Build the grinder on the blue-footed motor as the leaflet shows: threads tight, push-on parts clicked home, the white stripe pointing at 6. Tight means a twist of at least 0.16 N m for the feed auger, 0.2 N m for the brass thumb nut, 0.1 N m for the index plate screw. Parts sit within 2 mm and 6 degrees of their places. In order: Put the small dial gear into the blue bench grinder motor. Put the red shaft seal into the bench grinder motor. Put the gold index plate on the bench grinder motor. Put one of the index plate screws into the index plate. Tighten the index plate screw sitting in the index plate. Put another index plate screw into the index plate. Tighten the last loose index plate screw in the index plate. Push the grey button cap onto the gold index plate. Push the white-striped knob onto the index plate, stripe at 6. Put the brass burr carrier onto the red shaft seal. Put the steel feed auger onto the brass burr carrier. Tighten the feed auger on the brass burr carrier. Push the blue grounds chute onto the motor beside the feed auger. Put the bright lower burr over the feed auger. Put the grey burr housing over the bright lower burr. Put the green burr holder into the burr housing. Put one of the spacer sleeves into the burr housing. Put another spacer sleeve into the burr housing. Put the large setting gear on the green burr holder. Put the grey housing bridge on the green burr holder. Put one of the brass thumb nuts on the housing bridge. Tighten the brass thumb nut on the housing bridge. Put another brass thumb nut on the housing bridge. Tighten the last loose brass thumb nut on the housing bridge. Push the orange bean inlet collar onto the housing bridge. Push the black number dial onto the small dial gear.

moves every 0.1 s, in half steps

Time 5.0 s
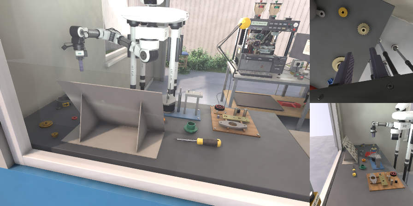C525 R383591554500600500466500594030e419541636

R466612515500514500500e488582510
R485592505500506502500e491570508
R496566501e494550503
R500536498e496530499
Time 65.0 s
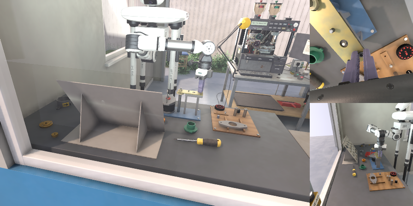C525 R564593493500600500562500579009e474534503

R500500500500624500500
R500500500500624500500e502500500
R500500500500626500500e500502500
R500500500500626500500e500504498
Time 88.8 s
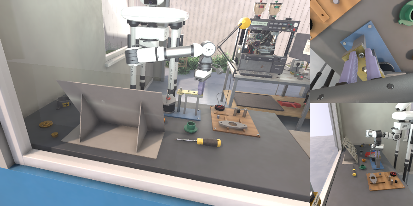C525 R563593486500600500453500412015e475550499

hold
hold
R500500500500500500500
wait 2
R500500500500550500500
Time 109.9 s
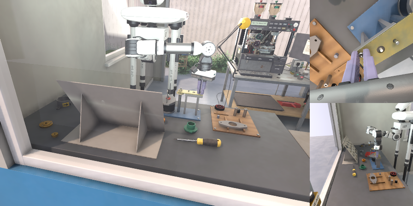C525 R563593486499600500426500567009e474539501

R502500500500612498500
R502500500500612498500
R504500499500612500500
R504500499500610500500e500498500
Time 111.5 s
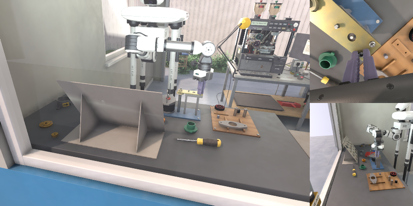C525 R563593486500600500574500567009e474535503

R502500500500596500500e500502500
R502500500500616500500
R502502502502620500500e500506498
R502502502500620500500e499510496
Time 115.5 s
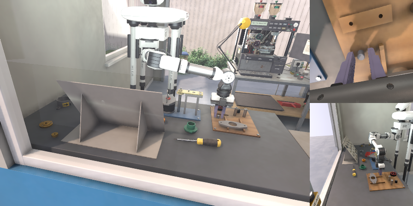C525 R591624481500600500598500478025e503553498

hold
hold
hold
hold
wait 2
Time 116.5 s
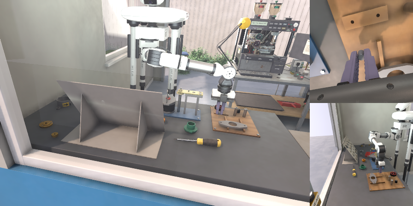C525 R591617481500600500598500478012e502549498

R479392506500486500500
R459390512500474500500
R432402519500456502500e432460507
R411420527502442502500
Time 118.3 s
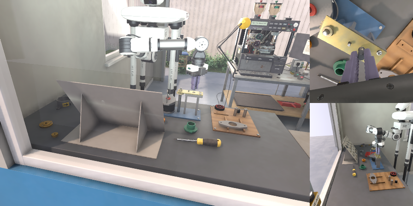C525 R555588491500600500583500555012e466538504

R502508500
R502510500
R500510500
R500512500
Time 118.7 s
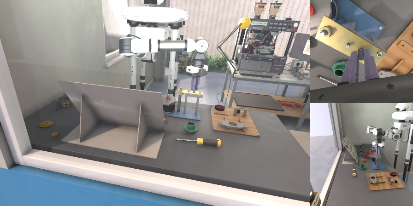C525 R555590491500600500583500555012e466539503

R500512498
R500510500
R500512498
R500512498
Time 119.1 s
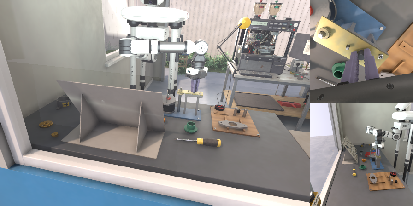C525 R555593491500600500583500555012e466540503

R500510500
R500512500
R500514500
R500514498
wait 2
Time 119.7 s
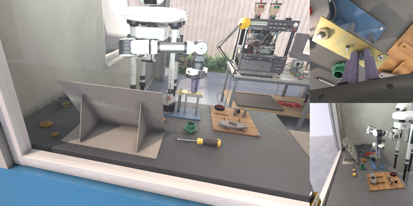C525 R555593492500600500583500555012e466540503

R500506498
R500502500
R500498500
R500496500
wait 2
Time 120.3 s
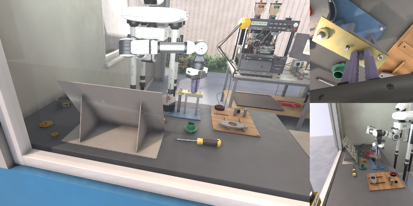C525 R555593492500600500583500555012e466540503

hold
R500498500
R500500500500500500510
R500500500500500500507
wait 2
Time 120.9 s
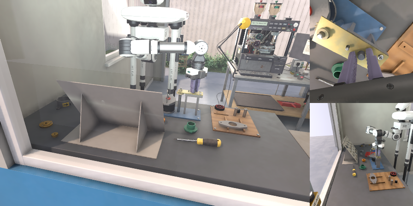C525 R555593492500600500583500555019e466540503

hold
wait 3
R502478502
R509458502500498500500
R529456505500496500500
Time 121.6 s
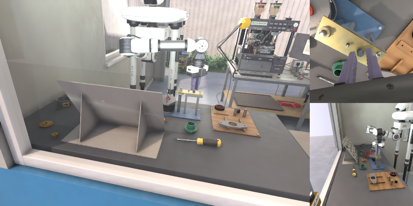C525 R556589492500600500583500556019e466538503

R554474506500492500500e553492490
R587498510500488500500e584506482
R612518513500484500500
R627528517500482500500
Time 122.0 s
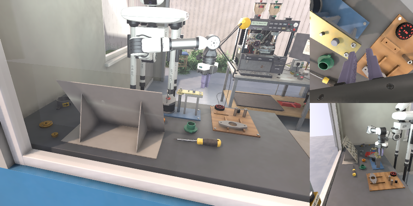C525 R572587494500600500578500562019e482538500

R634532517500480500514
R636532517500480498500
R638532517500480498500
R635536515498482498500
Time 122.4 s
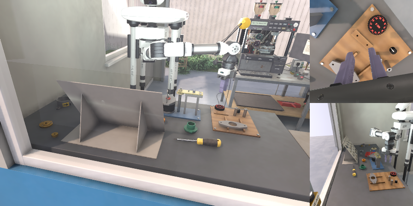C525 R599593497500600501569500572033e509542501

R631544516498482500500
R612564513498484498500
R590584511500486498500
R556586504
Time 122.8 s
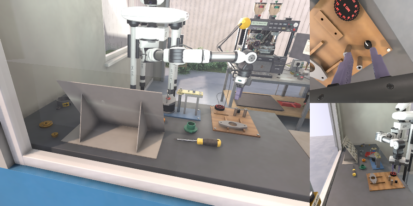C525 R620603500499600500561500579033e533550508

R527574501500496498500
R508550499
R502530500
hold
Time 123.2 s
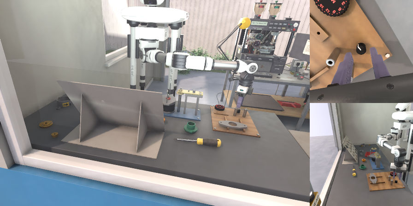C525 R626616500500600501559500581033e536556509

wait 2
R500500500
hold
R500508500
R500522498
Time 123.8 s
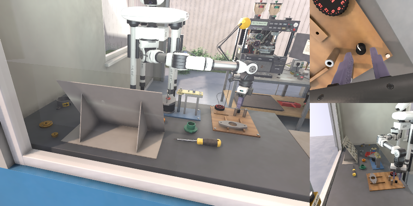C525 R626617500500600500559500581033e536556508

R500532498500498500500
R502534498
R502526500
R500516500
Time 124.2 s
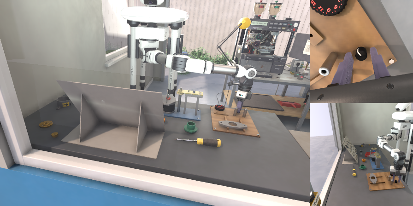C525 R626623500500600501558499581033e536559508

R500508500
hold
hold
R500500500500500500474
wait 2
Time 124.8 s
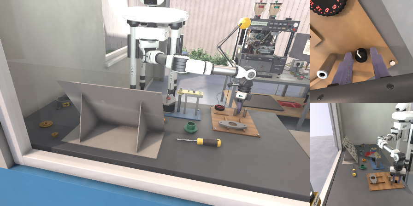C525 R626624500500600500558500581033e536559508

hold
hold
hold
hold
hold
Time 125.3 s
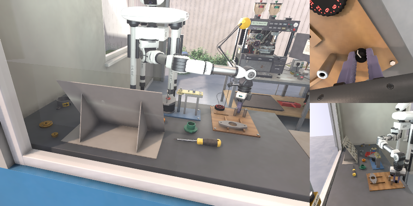C525 R626624500500600500558500581020e536560508

R498478500
R496454501
R485424499
R471406497
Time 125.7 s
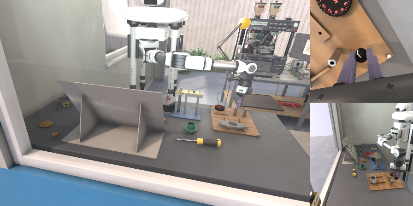C525 R624614500500600500558500581020e535555508

R442400493
R413410492
R390430488
R378448489e384472469
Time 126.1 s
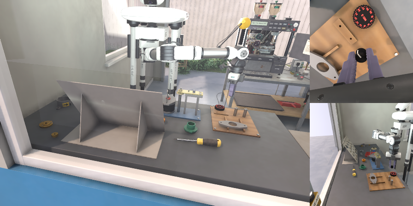C525 R606597498501600500558500581020e519545503

R371460488500498502500e375482475
R369464488
R368466488
R368464488
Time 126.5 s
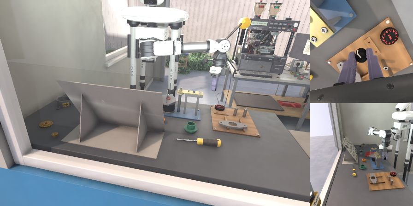C525 R580589496500600499558500582020e493541499

R369464488
R373466487502498502500
R386474489
R405484492
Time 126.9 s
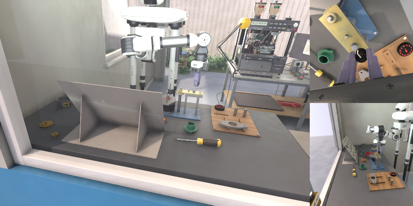C525 R556583494500600500557500582020e469538503

R434504494
R463522497
R484526499
R496516499
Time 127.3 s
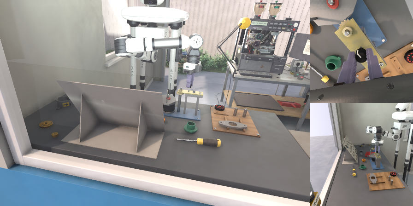C525 R548586493500600500557500582020e460540505

R500506498
R500502500
hold
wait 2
R500504500
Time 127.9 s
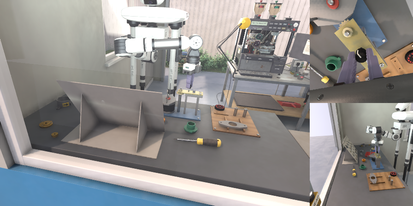C525 R548587493500600500557500582020e459540505

R500508500
R500512502
R500512500
R500512500
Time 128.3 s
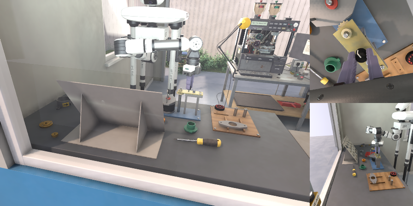C525 R548589493500600501557500582020e459541505

R500510500
R500510500
R500512500
R500514500
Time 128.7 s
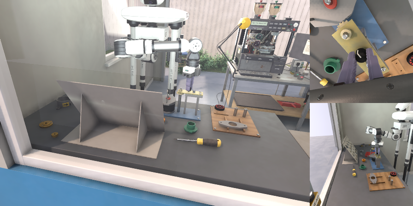C525 R548591493500600501557500582020e459542505

R500512500
R500510500
R500512500
R500516500
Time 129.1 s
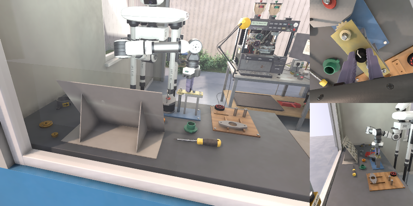C525 R548592493500600500557500582020e459542505

R500518500
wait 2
R500510500
R500502500e500506498
R500498500e500506498
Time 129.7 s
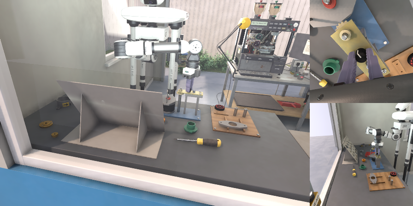C525 R548592493500600500557500582020e459543505

R500496500
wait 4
R500498500500500500510
R500500500500500500507
hold
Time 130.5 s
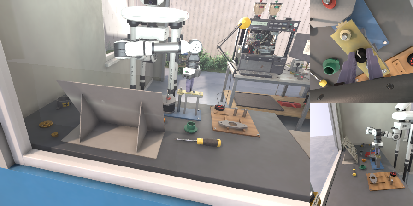C525 R548592493500600500557500582027e459544504

hold
hold
hold
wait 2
R500482502
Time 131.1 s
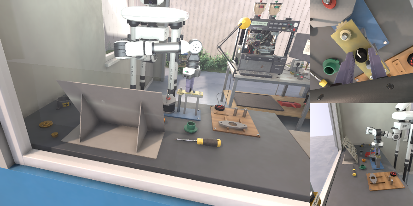C525 R548592493500600501557500582027e459543504

R500462502
R500454500
R500460500
R500474500
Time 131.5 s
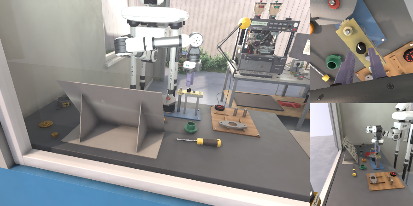C525 R548583493500600500557500582027e460540505

R500486500
R500494500
hold
hold
hold
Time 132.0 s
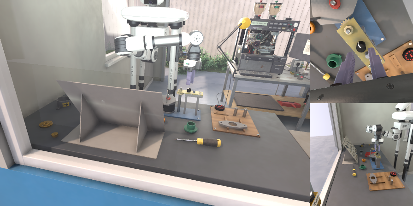C525 R548582493500600501557500582027e460539505

B504499500
B513495500
B523491500
B526490500
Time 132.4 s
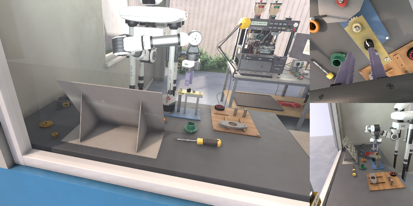C525 R545582488500600500557500582027e457538501

B517494500
hold
hold
hold
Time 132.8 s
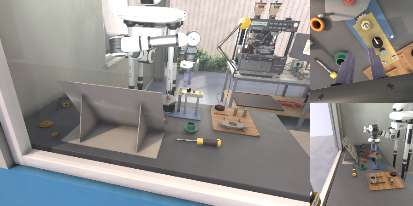C525 R544582486500600500557500582027e455539497

hold
hold
hold
R500478502
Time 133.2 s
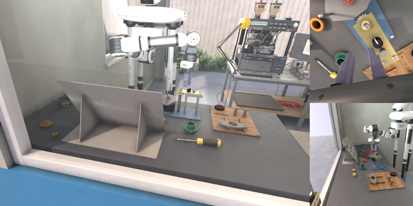C525 R543582486500600501557500582027e455539498

R498456498
R489438498
R473438495500502500500
R441460489500504500500
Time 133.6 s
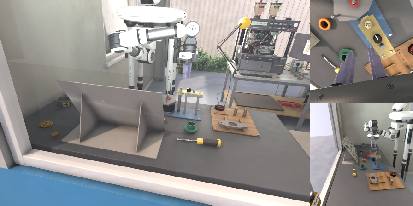C525 R540570485500600500557500582027e454534500

R411488480500506500500
R383506475500508500500e405512547
R368512472500508500500e398500564
R362512471500510500500e400502572
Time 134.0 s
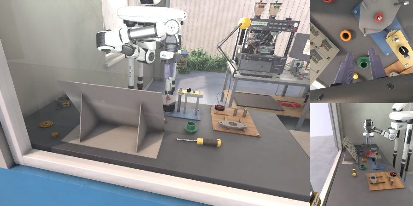C525 R516571480500600500562500579027e436535509

R362514471500510502540
R364514471500508502540e419504576
R365514473500508502540e428496581
R363512473500510500540e437508575
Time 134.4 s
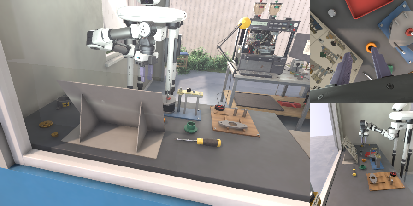C525 R488574474500600500567500575044e419535525

R365514473500510500533e446518567
R364516469500510500500e457496571
R364514471500508502500e466490566
R363512473498508502500
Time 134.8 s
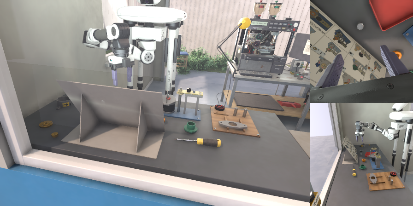C525 R460577468500600501571499570070e410536539

R363514473498508502500
R362514471500510500500
R364512471500510500500
R364514471500510502500
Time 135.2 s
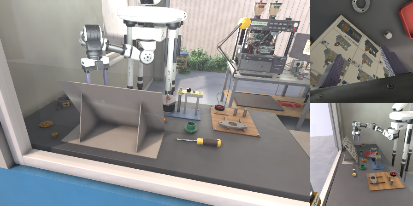C525 R432579462501600500576499565070e405540546

R364514471498508502500
R364514471498508502500
R364514471498510500500
R366514470500510500500
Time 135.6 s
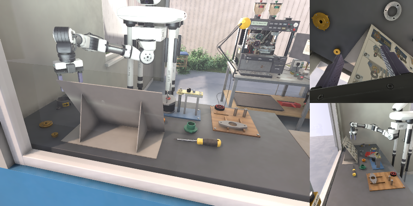C525 R404582457501600500580499560070e404543546

R366518470500510502500
R372526471500508502500
R381542474498508502500
R406572477498506502500
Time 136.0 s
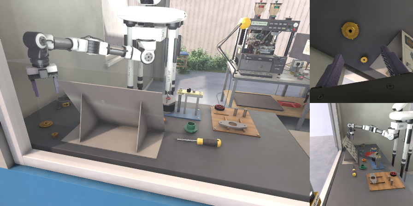C525 R378589452501600500583499555070e408546536

R438602483498504502500
R470620489
R491618494
R501594496
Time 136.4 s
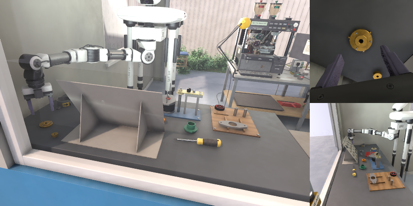C525 R372612450500600500584500554070e408557533

R502568498
R502538500
R502520500
hold
